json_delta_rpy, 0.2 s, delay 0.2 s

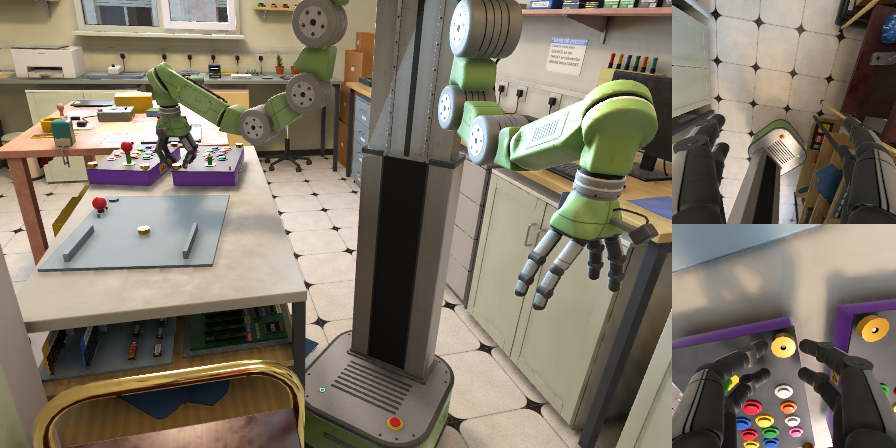R 161 -659 73, -13 -6 -99, 42 -91 0, 34, tips 19 -25 146, 18 25 146, -18 24 146, -18 -25 146. L 417 461 139, 0 0 -100, 79 -62 0, 126, tips 18 74 147, 18 -74 147, -18 -74 147, -18 74 147. Base. Camera 1109 442 494, -80 -45 -41, -50 86 3

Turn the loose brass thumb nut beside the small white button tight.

{"right": {"position": {"x": 7.0, "y": -3.2, "z": 0.2}, "rotation": {"roll": 0.1, "pitch": 0.0, "yaw": 24.2}}}
